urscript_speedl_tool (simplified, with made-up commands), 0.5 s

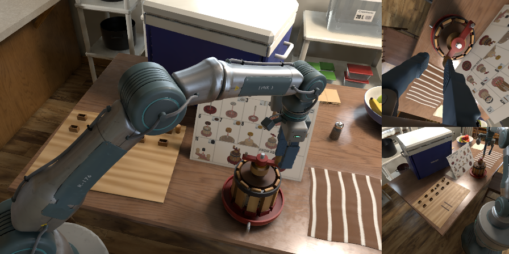R 276 672 638, 1 100 1, 0 -1 100, 36. Base. Camera 1706, 2 67 74, 100 -2 0

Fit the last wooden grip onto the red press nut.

speedl(in_tool([0.079, 0.020, -0.074, 0.00, -0.01, -0.02]), a=5)
rq_move(141)
set_base([0.000, 0.000, 0.000])
